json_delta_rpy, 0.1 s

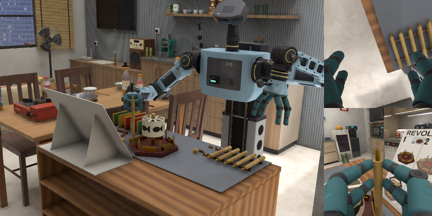R 554 -164 200, 65 76 0, 76 -65 -1, 10, tips 19 -13 130, 19 13 131, -19 13 131, -19 -13 131. L 413 399 239, 16 -7 -98, -36 -93 0, 107, tips 19 61 131, 19 -61 131, -19 -61 131, -19 61 131. Base. Camera 1582 962 590, -71 -66 -25, -68 73 2

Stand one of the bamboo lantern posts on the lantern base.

{"right": {"position": {"x": 0.3, "y": 0.2, "z": -10.8}, "grip": 0.00}}
